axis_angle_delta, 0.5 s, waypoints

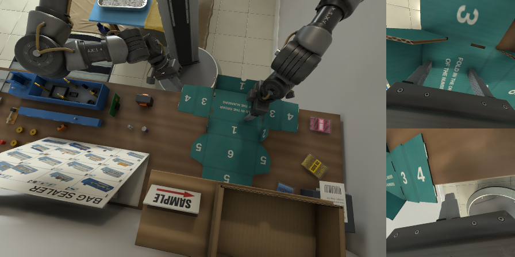R 394 -95 764, 36 38 -85, -30 -82 -49, 0. L 575 155 796, -7 -14 -99, 90 -43 0, 84. Base. Camera 781 -104 1456, -26 3 -97, 23 97 -3

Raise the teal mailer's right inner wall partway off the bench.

right position: 1.2 1.1 0.3; rotation: 0.01 0.00 1.00 1.0
left position: 0.1 0.0 -0.6; rotation: -0.55 0.17 -0.82 0.6; gripper: 8.4
